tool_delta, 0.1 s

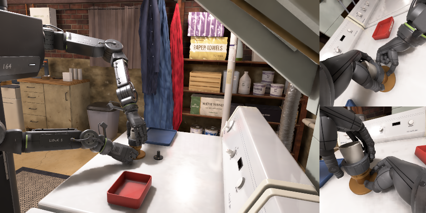R -99 410 837, 35 62 70, 90 -3 -43, 11, tips 18 22 103, 16 55 104, 5 36 61, -8 34 54, -18 33 49. L -96 354 856, -2 100 1, -59 -2 81, 67, tips 13 0 104, 17 -79 105, 3 -79 105, -10 -79 102, -23 -79 90. Base. Camera 424, 1 23 97, 100 -3 0

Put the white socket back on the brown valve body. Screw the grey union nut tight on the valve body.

R488498511502497502508t495496501i496506502m500500500r500500499l500500500 L491498499502499432499t500499500i500500500m500500500r500501500l500500500 B500500500
